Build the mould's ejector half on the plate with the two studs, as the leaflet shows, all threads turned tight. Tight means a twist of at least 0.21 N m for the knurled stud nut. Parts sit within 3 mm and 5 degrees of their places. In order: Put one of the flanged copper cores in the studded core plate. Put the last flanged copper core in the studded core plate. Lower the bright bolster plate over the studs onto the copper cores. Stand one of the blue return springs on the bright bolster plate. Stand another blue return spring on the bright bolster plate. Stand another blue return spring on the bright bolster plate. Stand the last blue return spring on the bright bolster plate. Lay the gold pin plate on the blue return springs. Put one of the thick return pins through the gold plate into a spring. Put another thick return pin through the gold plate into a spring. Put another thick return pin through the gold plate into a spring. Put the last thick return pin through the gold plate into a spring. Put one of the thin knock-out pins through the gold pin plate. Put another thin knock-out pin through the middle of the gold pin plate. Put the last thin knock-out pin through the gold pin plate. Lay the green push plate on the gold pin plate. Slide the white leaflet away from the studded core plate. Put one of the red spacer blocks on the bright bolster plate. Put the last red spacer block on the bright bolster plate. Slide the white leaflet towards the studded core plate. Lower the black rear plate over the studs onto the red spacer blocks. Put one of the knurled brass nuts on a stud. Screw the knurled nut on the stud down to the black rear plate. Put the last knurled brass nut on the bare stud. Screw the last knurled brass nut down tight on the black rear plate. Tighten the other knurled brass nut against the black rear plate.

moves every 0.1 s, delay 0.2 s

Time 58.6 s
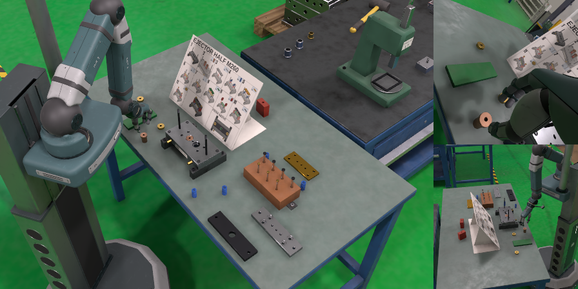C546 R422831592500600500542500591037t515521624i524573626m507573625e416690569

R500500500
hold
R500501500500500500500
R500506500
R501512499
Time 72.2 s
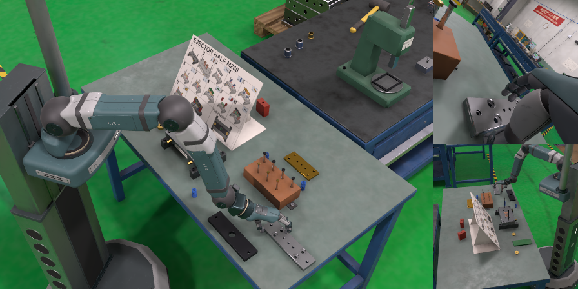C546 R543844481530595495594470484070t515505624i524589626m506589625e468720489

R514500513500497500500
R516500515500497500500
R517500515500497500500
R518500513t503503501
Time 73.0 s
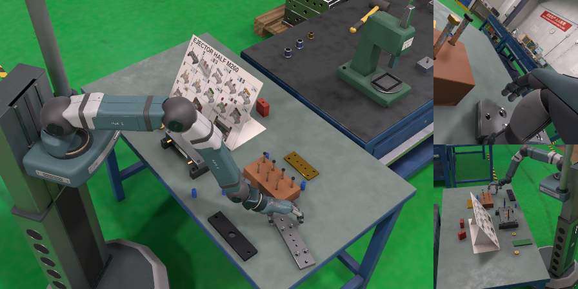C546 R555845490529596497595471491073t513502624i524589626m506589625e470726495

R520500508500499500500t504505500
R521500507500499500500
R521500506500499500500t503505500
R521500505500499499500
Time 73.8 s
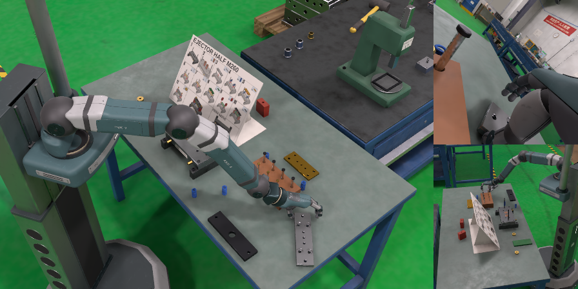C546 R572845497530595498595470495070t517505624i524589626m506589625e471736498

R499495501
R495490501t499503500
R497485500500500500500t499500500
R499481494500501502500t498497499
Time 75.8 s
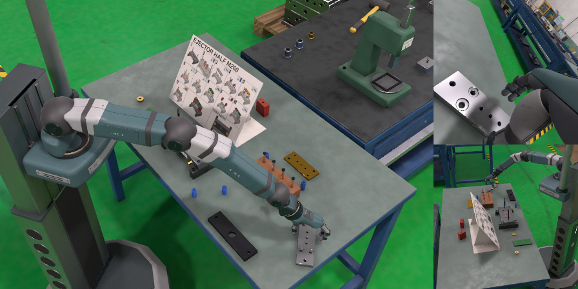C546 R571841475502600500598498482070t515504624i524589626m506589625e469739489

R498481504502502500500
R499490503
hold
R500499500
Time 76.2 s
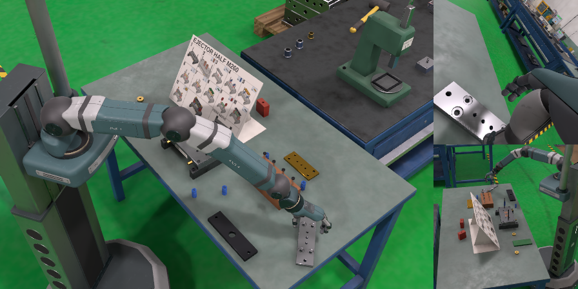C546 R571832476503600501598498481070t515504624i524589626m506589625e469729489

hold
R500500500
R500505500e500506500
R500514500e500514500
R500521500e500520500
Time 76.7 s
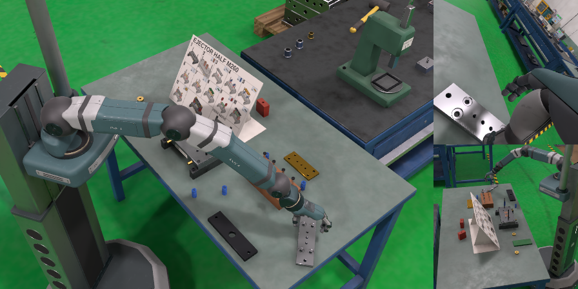C546 R571831476502600502598498480070t515504624i524589626m506589625e469728489

R500522500e500521500
R500519500e499519500
R500511500e499512500
R500502500
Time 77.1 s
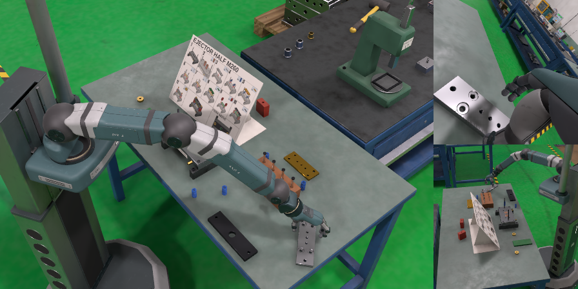C546 R570840476502600502598498481070t515504624i524589626m506589625e469735489

hold
hold
hold
R500508501
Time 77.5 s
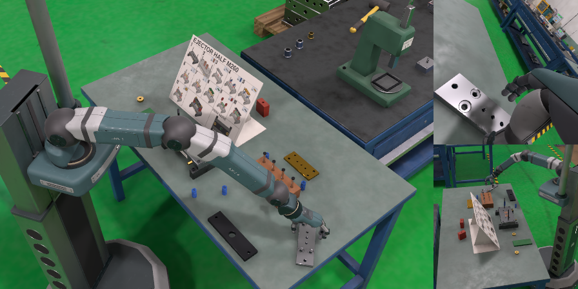C546 R571841476502600502598498481070t515504624i524589626m506589625e469738489

R500515501
R500519501
R500518500
R500512500
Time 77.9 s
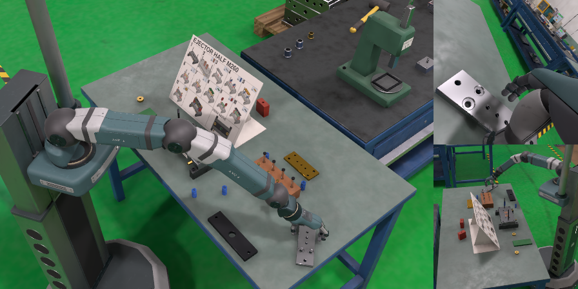C546 R571845476502600502598498481070t515504624i524589626m506589625e469741489

hold
Rt500507500i500495499m500494500
Rt500514500i500489499m500488500
Ri500488500m500488500
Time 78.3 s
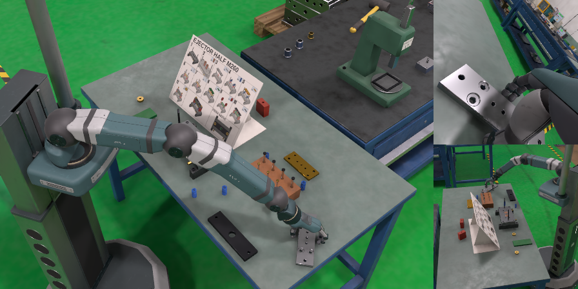C546 R571849476502600502598498481070t515504624i524589626m506589625e470746489

Rt500512500i500487500m500488500
Rt500503500i499498500m500498499
Rt501516498i499494499m500494498
Rt502528494i498489498m500489496
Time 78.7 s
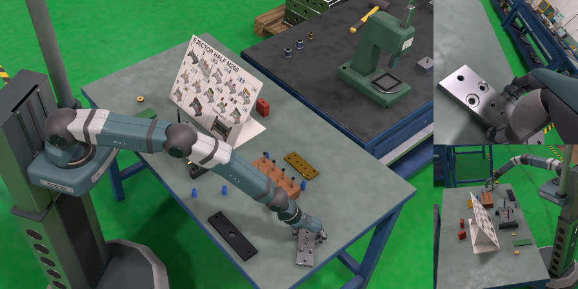C546 R571849476502600502598498481052t515512624i525579626m506579626e470746489

Rt503532493i499485498m500486496
Rt503532492i499483497m499483496
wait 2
Rm500484496
hold
R500500499
R500493499
R500484500
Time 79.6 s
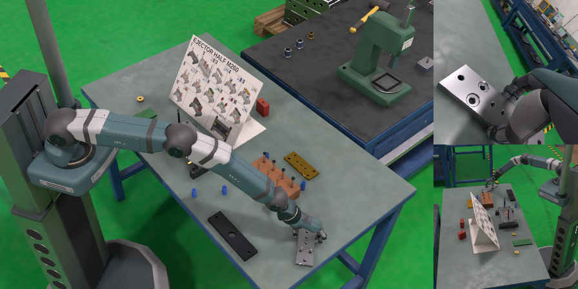C546 R571849476502600502598498481050t515515624i524579625m507579625e470746489

R500469502
R499454505500499499500
R497444511500498499500
R494445519500497500500
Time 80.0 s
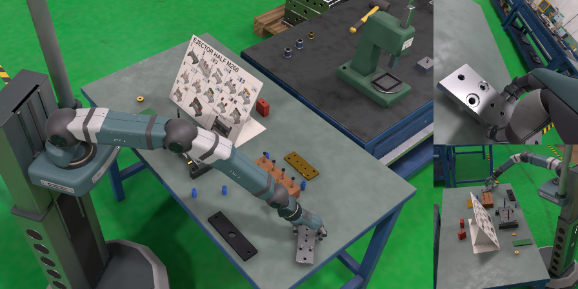C546 R570842477502600502598498481050t515514624i524579625m507580625e469740489

R491451527500496500500
R487459534500495500500
R484466539500494500500
R482472542500493500500
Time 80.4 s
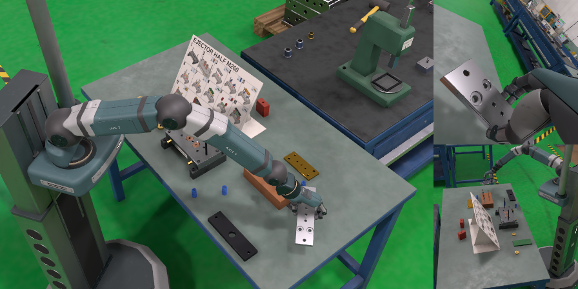C546 R567823485502600502599498485050t515514624i524579625m507579625e466721493

R480478545500493501500
R478482546500492501500
R476486546500492500500
R474488546500492500500
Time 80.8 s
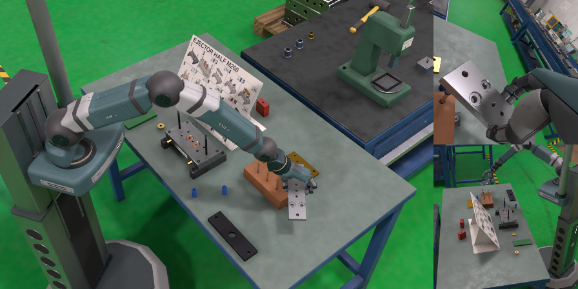C546 R560814502502600502600498495050t515514624i524579625m507579625e461708500

R472489545500492500500
R471490544500492500500
R469490543500492500500
R467489542500492501500
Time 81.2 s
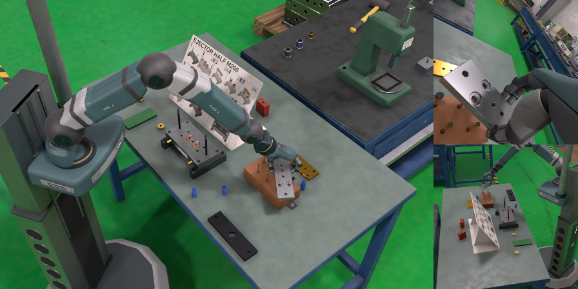C546 R549810520502600501600498507050t515514624i525579625m507579625e456699508

R466489541500492501500
R465490540500492500500
R463490538500492500500
R461489537500492500500
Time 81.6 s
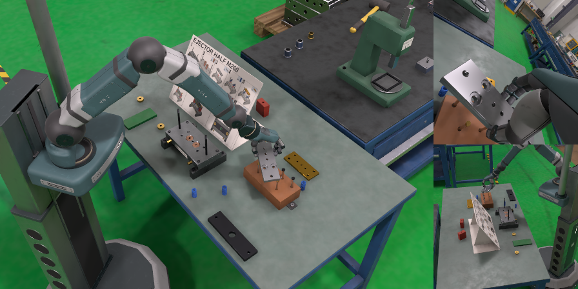C546 R536808537502600501598498518050t515514624i525579625m507579625e450691515

R461489535500491500500
R459489534500491501500
R458489532500491501500
R457489531500491500500
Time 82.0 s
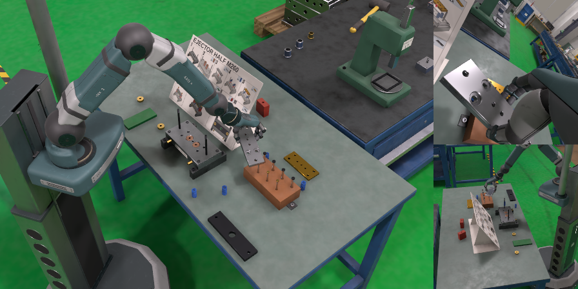C546 R520805551502600501595497530050t515514624i525579625m507579625e442684521

R455489529500491500500
R454489527500491501500
R453488524500491501500
R452489522500491500500
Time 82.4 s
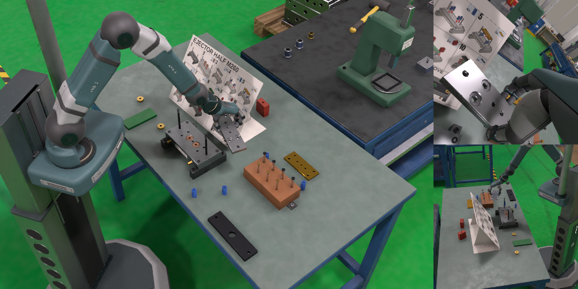C546 R503802563502600501591498542050t515514624i525579625m507579625e432678525

R452489520500490500500
R453490518500491500500
R459494514500492501500
R467500510500494501500
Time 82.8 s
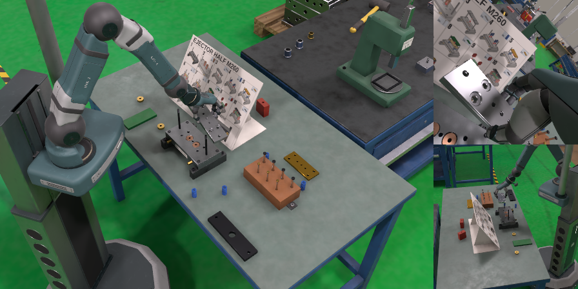C546 R484799572502600501584498554050t515514624i525579625m507579625e422673526

R479507506500496500500
R490511504500498500500
R496508502
hold
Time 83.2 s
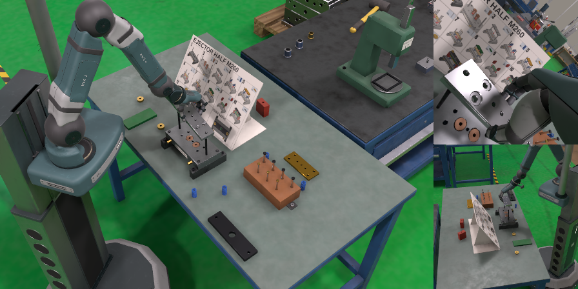C546 R472801575502600501579498561050t516514624i525579625m507579625e417671527

R499497500
R498502498t501519494i499487498m500487497
R499505499t498480507i501507503m500506504
R500503500
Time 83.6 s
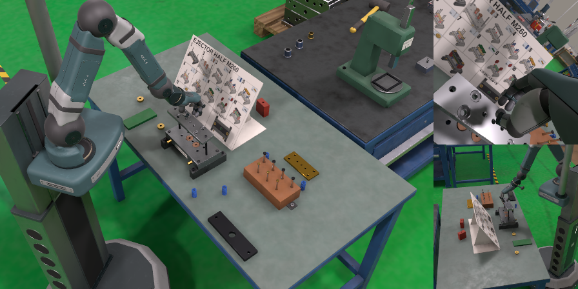C546 R472802575502600502579498561005t518544617i523563622m506564621e418672529

Rm500509503
hold
hold
hold
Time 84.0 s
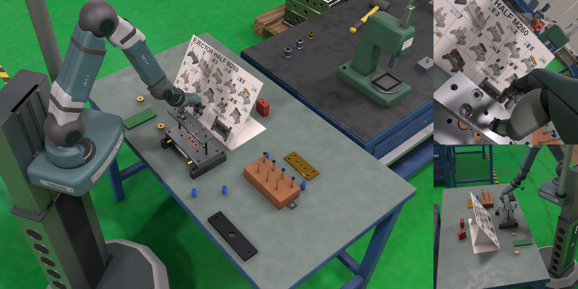C546 R471803575501600501579498561032t516523625i524571626m506571625e419672529

R497499497501496493500t500492500i500508500m500508500
R493497494501492488500t500496500i500504500m500504500
R494497494501494490500t500486500i500514500m500514500
Rt500486500i500514500m500514500
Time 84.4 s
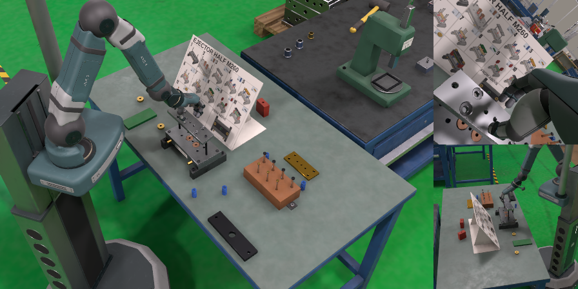C546 R471803574507600502577493564042t515519625i524575626m506575625e419672529

R500501500
hold
hold
hold
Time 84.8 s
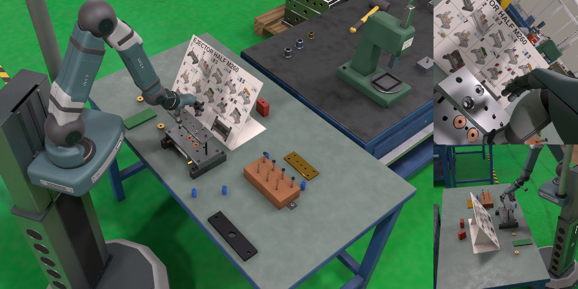C546 R470802574513599503574488566070t515505625i524589626m506589625e418672529

R500505500
R500511500
R500515500
R500514500
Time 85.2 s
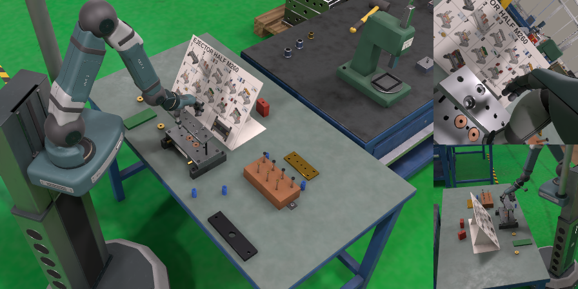C546 R470804573513599503574488566071t515504625i524590626m506590625e419672530

R500508500
hold
hold
Rt500504500i500495500m500494500
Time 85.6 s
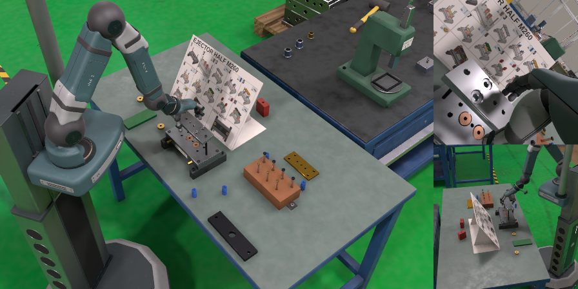C546 R470808574513599503574488566071t515504625i524590626m506590625e423675533

Rt500510500i500489500m500488500
Ri500489500m500488500
Rt500509500i500489500m500488500
Rt500509500i500501500m500501500
Rt500503499i499498499m500497499
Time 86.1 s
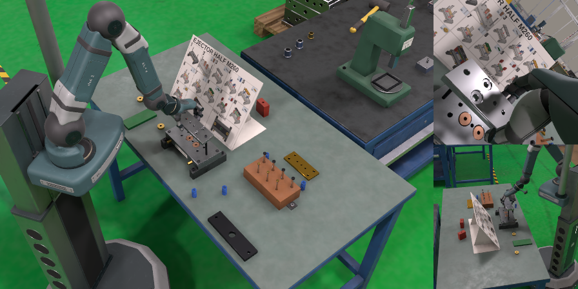C546 R470808574513599504574488566055t515511625i524581626m506581626e423675533

Rt501515497i499492498m500491497
Rt502525495i498484498m499484496
Rt502528494i499484498m499483496
R499500499t502531493i499482497m499481495
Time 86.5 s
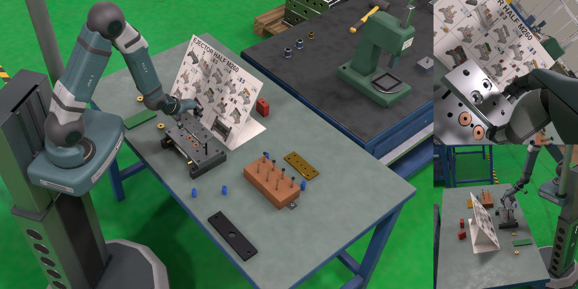C546 R470808574513599503574488566052t515514624i524580625m507580625e423676533

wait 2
Rm500482495
hold
R500499500498500503500
R501497500496499505500
R501495501495499505500
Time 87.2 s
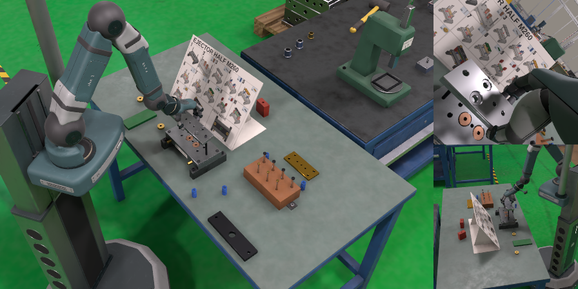C546 R470808574513599504574488566050t515514624i524579625m507579625e423676533

R500492501496499504500
R500489500497500503500
R500485500499500501500
R499484500t503532492i498482497m499481495
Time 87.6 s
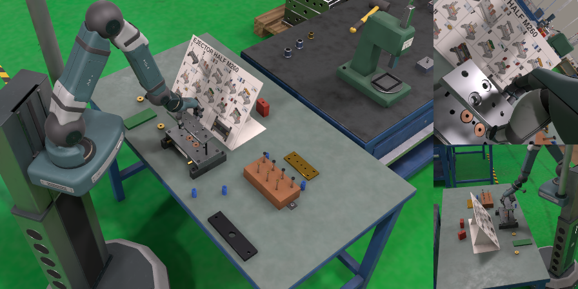C546 R470808574506600498574497568050t515513625i524578625m507578625e421674532

R499489499i499488498m500489498
R500494500t498480506i501509503m500510505
Ri501512503
Rm500510503
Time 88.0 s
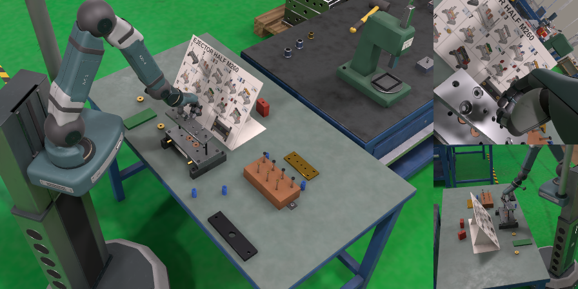C546 R470802574506600497574498568000t518546617i523560622m506559620e418671529

hold
hold
R501500499505505499500t500493500i500506500m500506500
R501501499509509499500t500495500i500505500m500505500
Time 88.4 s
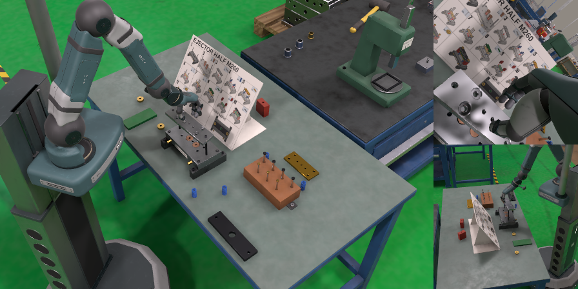C546 R470802574505600497574498568033t515523624i524571625m506571625e417671528

R501501499507507499500t500485500i500515500m500516500
Rt500477500i500522500m500523500
Ri500519500
R500500499500500500500
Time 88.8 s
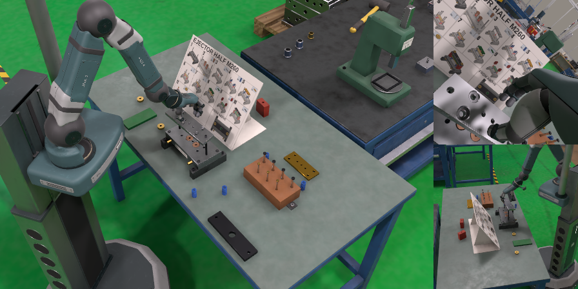C546 R471802574506600505579492561049t515515625i524579625m506579626e418671528

hold
R500501500
R500507500
R500513500
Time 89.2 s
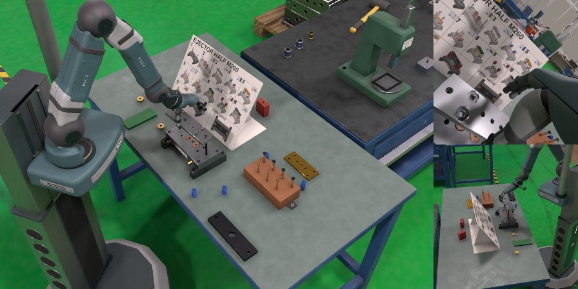C546 R471802574507600505579492561087t515495624i524598625m506598625e418672528

R500516500
R500515500
R500509500
hold
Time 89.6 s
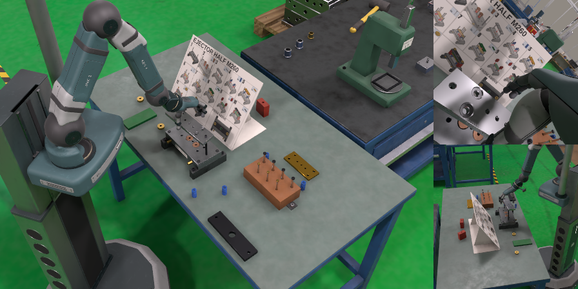C546 R471806574507600505579492561088t515495624i524598625m506598625e421674531

hold
Rt500506500i500494500m500494500
Rt500512500i500488500m500488500
Rt500511500i500489500m500488500
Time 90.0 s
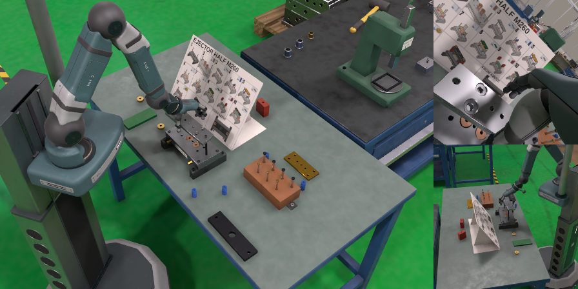C546 R471809574507600505579492561087t515495624i524598625m506598625e423676533

Rt500511500i500489500m500488500
Rt500498500i500488500m500488500
R500500500i500488500m500488500
Rt500503500i500501500m500500499
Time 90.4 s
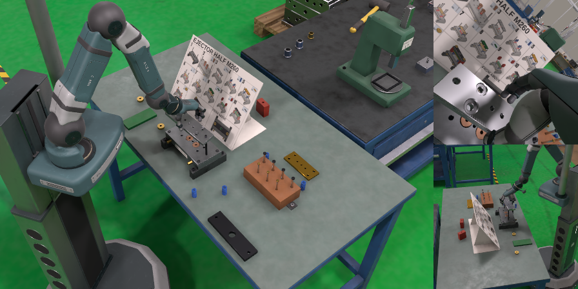C546 R471809574507600505579492561061t515506625i524583626m506582625e423676533

Rt501516499i500498499m500497498
Rt502528497i499493498m500492497
Rt502534494i499487498m500487497
hold
